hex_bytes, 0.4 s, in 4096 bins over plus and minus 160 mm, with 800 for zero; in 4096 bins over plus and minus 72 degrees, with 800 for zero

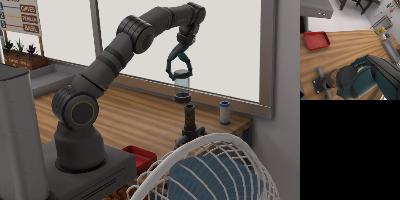R 78 496 1533, 28 96 -10, -89 30 34, 50, tips 13 9 104, 18 72 105, 3 71 105. Base. Camera 1528, -2 35 93, 100 7 0

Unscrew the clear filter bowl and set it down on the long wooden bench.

918B688B780985291F8E8800800800800800800800800800800800800
